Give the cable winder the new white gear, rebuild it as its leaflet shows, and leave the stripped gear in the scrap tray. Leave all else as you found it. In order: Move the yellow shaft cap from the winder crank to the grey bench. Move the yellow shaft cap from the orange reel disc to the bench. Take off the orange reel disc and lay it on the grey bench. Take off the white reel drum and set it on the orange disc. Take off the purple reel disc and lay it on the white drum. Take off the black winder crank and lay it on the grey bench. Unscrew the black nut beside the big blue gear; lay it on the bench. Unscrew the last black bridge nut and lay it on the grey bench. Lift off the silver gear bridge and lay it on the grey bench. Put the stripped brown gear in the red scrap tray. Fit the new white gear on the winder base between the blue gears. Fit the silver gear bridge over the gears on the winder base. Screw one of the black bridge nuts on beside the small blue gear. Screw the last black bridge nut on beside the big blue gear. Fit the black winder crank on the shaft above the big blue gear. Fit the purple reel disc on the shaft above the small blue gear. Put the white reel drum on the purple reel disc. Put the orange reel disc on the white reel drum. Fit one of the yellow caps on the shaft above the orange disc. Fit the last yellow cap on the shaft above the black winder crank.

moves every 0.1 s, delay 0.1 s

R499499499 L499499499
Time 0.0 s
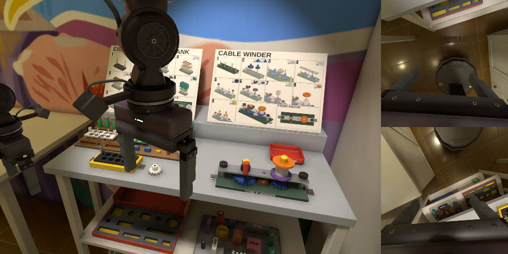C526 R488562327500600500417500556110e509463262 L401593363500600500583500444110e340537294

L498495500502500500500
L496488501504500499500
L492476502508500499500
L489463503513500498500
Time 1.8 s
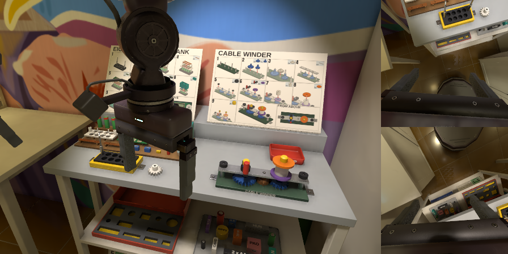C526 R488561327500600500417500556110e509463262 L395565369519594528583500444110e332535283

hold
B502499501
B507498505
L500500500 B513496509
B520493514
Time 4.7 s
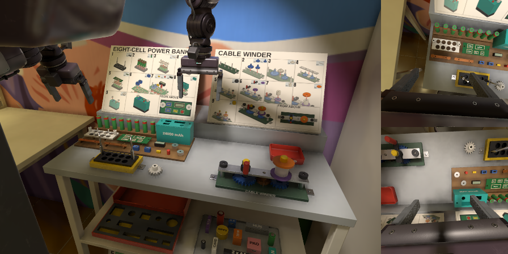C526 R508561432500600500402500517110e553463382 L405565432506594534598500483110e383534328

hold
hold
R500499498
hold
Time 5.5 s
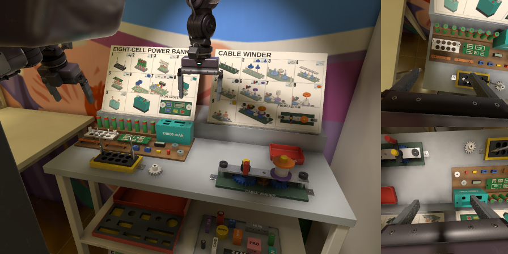C526 R508562433500600500402500517110e553463382 L405565433506594534598500483110e384535328

R499515499e499517501 L499516499e500518502
R500514499e499515501 L499514499e500517502
R500507499e499509501 L500507499e501510503
Le501503502
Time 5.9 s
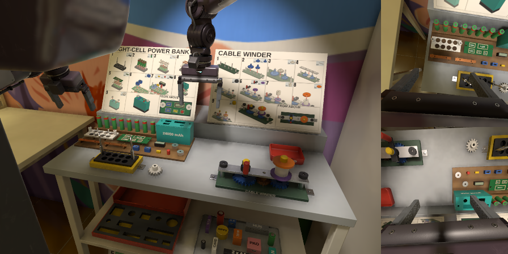C526 R508568433500600500402500517110e553469382 L406571433506594534598500483110e384541328

hold
L499500498
hold
hold
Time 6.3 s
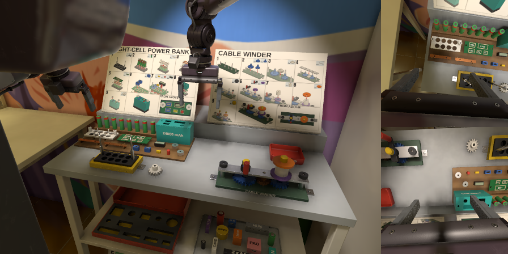C526 R508568433500600500402500517110e553470382 L405571433506594534598500483110e384541328

R498500499
R495501500501499501500
R491502502503498502500
R486504504504497502500
R480505506506496503500e497513502
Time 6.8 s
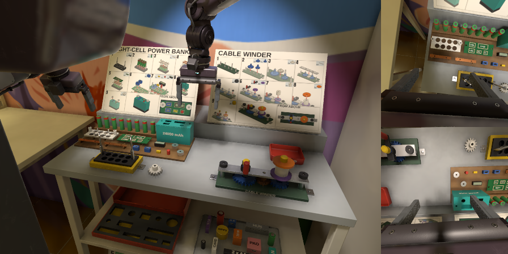C526 R506569433498600502401498516110e553470382 L405572433506594534598500483110e384541328

R474506509508495505500e499516500
R469506510509494506500e498518500
R465504511511494506500e497520500
R461501513513495507500e498522498
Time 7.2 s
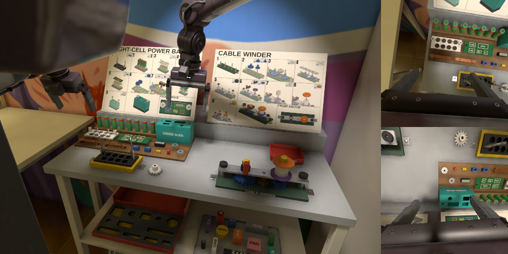C526 R495572438492599512401491508110e552477383 L405572433506594534598500483110e384541328

R458499513514497508500e497525497
R458496515515499509500e497527495
R459492516516500509500e497529493
R462487516517503509500e496530491
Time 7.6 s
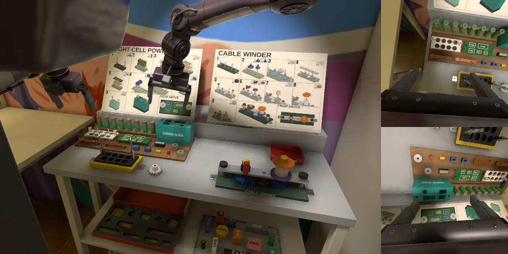C526 R478571445480593532402479499110e551487381 L405571433506594534598500483110e384541328

R468483517517506509500e496531488
R475479517516510508500e495533486
R484477516515513507500e494534484
R493475514513516507500e493534481
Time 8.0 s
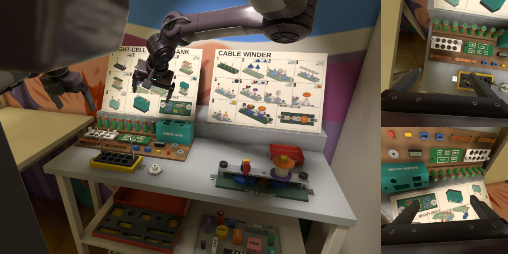C526 R464565454474579556405468502110e549501377 L405572433506594534598500483110e384541328

R501474513510520508500e491534479
R508473510507523510500e488534477
R513472507504524511500e485534476
R518472505501526514500e480533476
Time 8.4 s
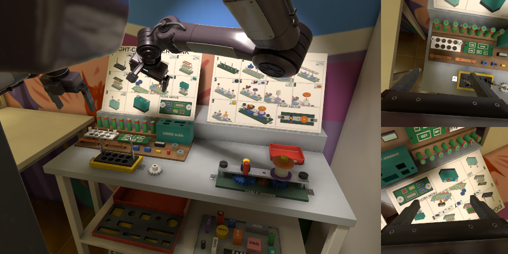C526 R464553460485566573414455523110e544516368 L405571433506594534598500483110e384541328

R522474502499527517500e477531475
R528478499497527518500e475529474
R535485496495527519500e474526474
R542494491493528518500e474522473
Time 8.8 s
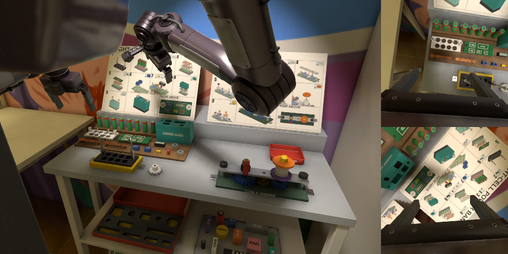C526 R474543460500566575443438554110e533531356 L405572433506594534598500483110e384541328

R548503485491529518500
R552512477490529517500
R554520470488529516500
R553525463487528515500
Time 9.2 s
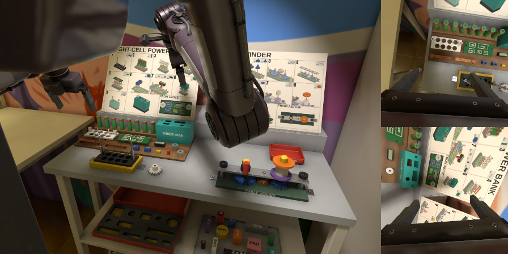C526 R495544453510577563490437577110e520540342 L405572433506594534598500483110e384541328

R550529456486527514500
R546530450486526512500
R540530447486525511500
R535528445486523510500
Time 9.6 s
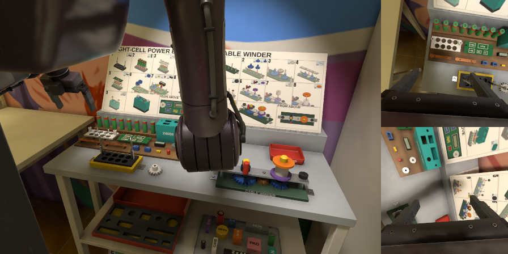C526 R517557433513590541537458583110e508544328 L405572433506594534598500483110e384541328

R530525445487521509500
R525523446488520508500
R520519449489517506500
R516515454490515505500
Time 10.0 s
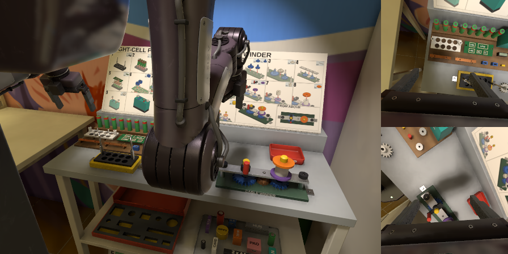C526 R530569408507598518568482571110e498543316 L405572433506594534598500483110e384541328

R512511461491513504500
R508508468493510503500
R505506474495508503500
R504504481496506502500
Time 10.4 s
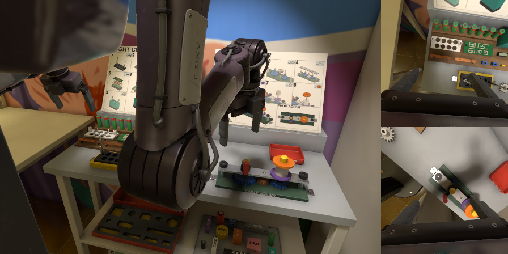C526 R535575389502600504582496557110e494541309 L405571433506594534598500483110e384541328

R502502490
hold
hold
hold
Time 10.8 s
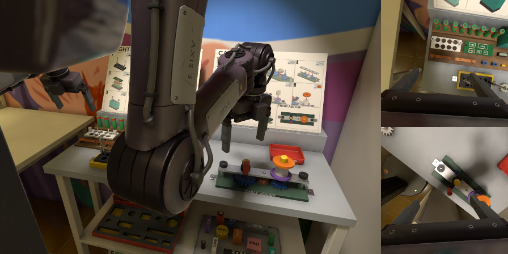C526 R536576384500600500585500553110e493541307 L405572433506594534598500483110e384541328

hold
hold
R499499498
hold
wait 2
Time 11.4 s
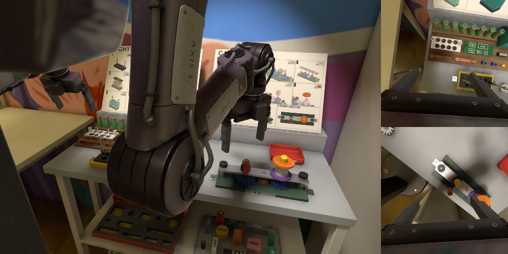C526 R536576384500600500585500553110e493540307 L405571433506594534598500483110e384541328

R503505505500500500460
R507512511499500500460
R511523518500501500460
R513532523
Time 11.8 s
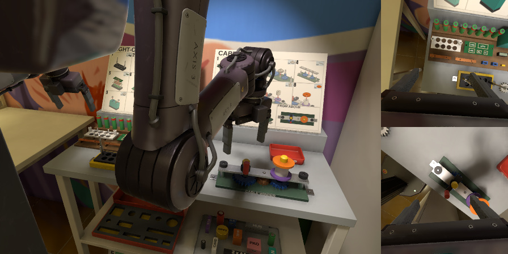C526 R538580387500600499585500553110e494541310 L405571433506594534598500483110e384541328

R510532517500500500460
R505528508500499499460
R501521501501500499460
R500514499
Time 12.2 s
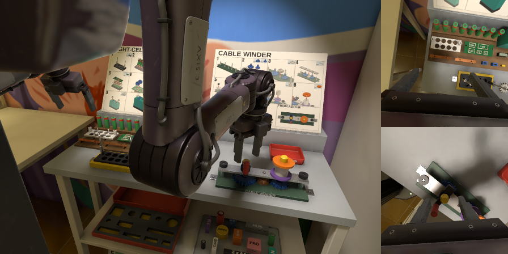C526 R542594394500600499585501553053e495543317 L406572433506594534598500483110e384541328

R500508499
R499504499
hold
hold
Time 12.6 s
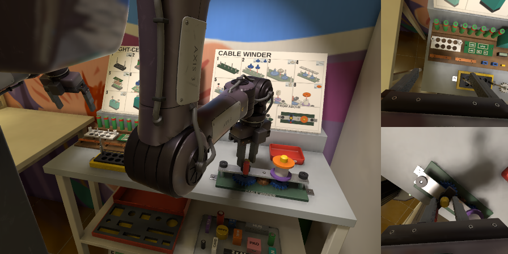C526 R542598393500600500585500552034e494543317 L405572433506594534598500483110e384541328

hold
R500499499500500500466
hold
hold
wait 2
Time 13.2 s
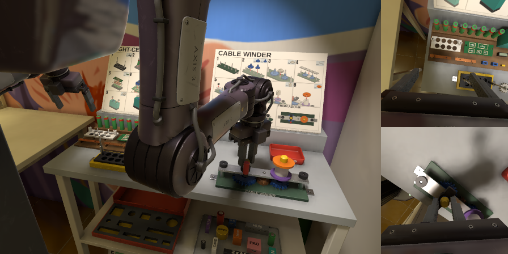C526 R542598393500600500585500552020e494543317 L405572433506594534598500483110e384541328

hold
hold
R499495499
R499491500
R500488500500499500500
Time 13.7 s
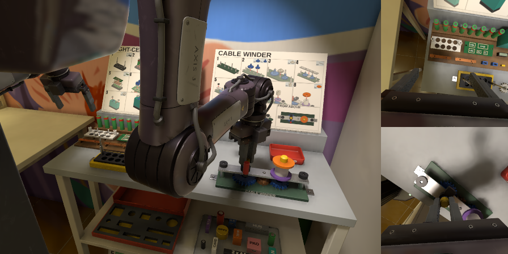C526 R542596393500600500585500552019e494543317 L406572433506594534598500483110e384541328

R500488502500496500500
R502492513500485500500
R504498525500472500500
R505503534500463500500
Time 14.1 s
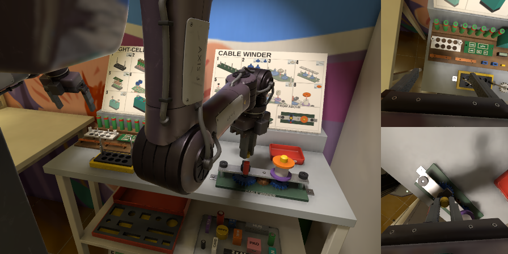C526 R543593398500600500575500566019e496543319 L405571433506594534598500483110e384541328

R505509538501458501500
R504520531501465500500
R502531521501477500500
R501534509501488500500
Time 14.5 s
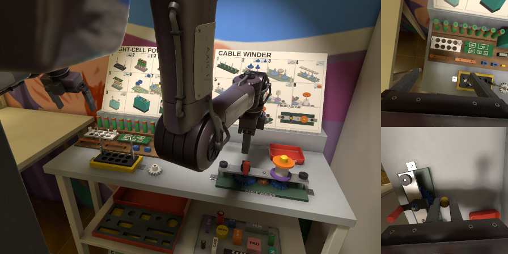C526 R546600413500600499529501596019e501544332 L406572433506594534598500483110e384541328

R500531502501496500500
R499524499
R499517499
R499509499
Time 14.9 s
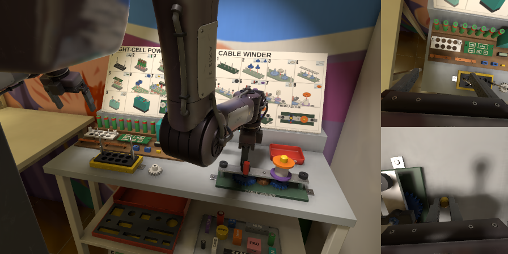C526 R546612414499600500523500597019e503544335 L406571433506594534598500483110e384541328

R499504499
hold
hold
R500500499500500500515
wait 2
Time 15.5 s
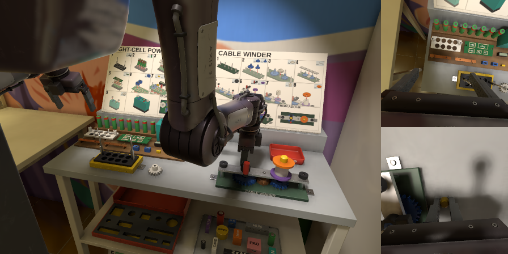C526 R546614414500600500523500597019e503544336 L405572433506594534598500483110e384541328

hold
hold
hold
hold
R499496499
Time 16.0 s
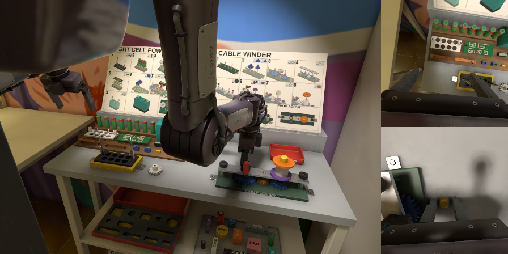C526 R546614414500600500523500597034e503544336 L406572433506594534598500483110e384541328

R499492499
R499481499
R501469498
R507460491
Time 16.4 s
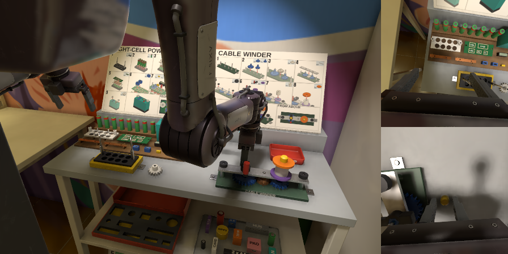C526 R546610414500600500523500597034e503544335 L406571433506594534598500483110e384541328

R514454482
R525454469e492501496
R534460459e491500499
R536475456499500500500e493500499
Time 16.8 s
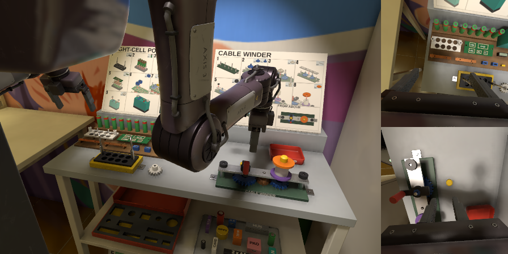C526 R552591406500600501523499597034e500544333 L405572433506594534598500483110e384541328

R533489460
R523498471
R513503484
R505511493
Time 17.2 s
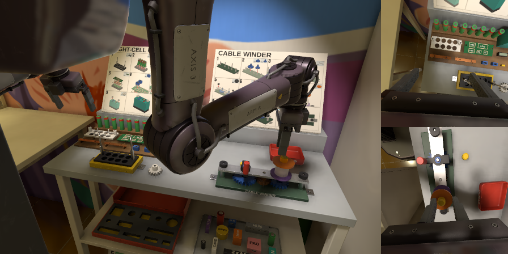C526 R565584390500600500523500597034e497544332 L406571433506594534598500483110e384541328

R501516497
R500513498
R500506499
R499502499
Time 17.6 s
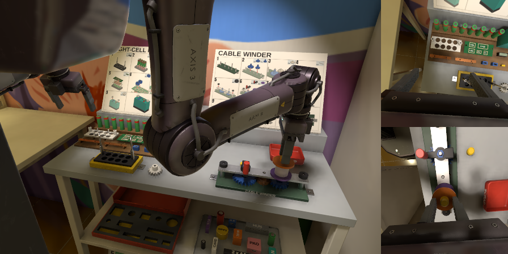C526 R567590388500600500523500597034e497544331 L406572433506594534598500483110e384541328

hold
hold
hold
R500499500500500500466
hold
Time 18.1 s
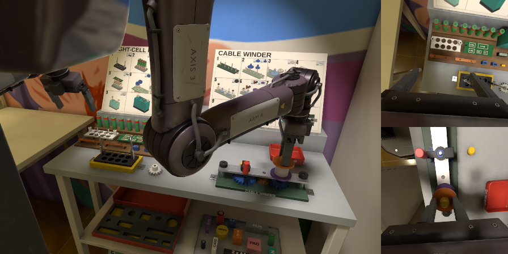C526 R567591388500600500523500597034e497544331 L406571433506594534598500483110e384541328

hold
R499499499
hold
hold
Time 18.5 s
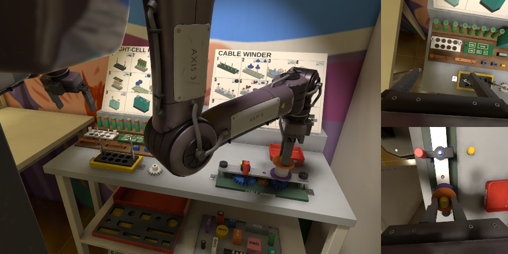C526 R567591388500600500523500597021e498544331 L406571433506594534598500483110e384541328

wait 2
R499497500
R499493500
R500490500
R500491500
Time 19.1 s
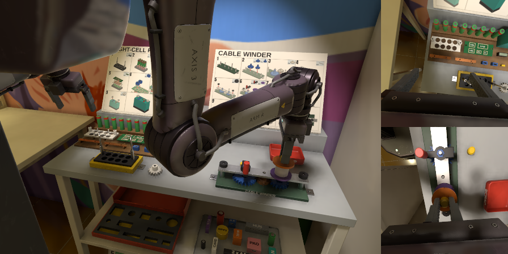C526 R567590388500600500523501597019e498544331 L406571433506594534598500483110e384541328

R509494503
R526497511
R538503517
R545508520
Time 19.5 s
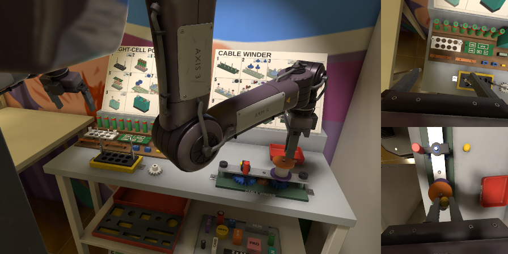C526 R572587390500600500522500597019e502544335 L405571433506594534598500483110e384541328

R543513519
R535515515
R523522510
R513533506
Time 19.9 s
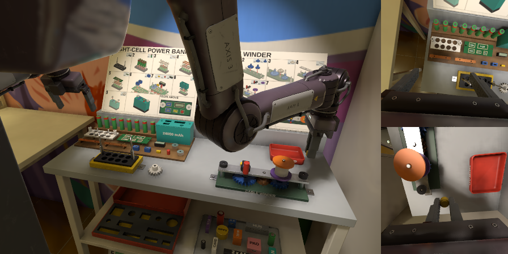C526 R591593398499600499523501597019e519540344 L406571433506594534598500483110e384541328

R505537503
R501534500
R499527499
R498519499
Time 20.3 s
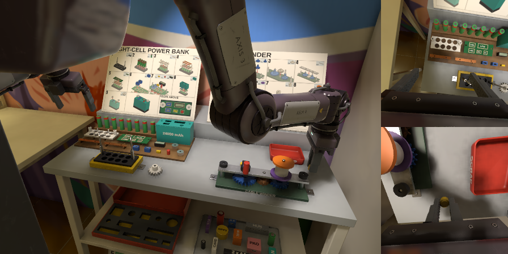C526 R595608400499600499523501597019e524538346 L406571433506594534598500483110e384541328

R498511499
R499505499
hold
hold
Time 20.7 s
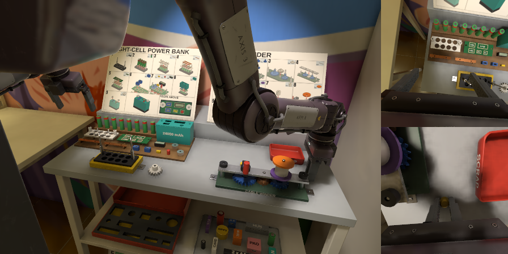C526 R595614400500600500523500597019e525538346 L406571433506594534598500483110e384541328

hold
R499500499500500500540
R499500499500500500540
R499500499500500500540
R499500499500500500540
R499500500501500500540
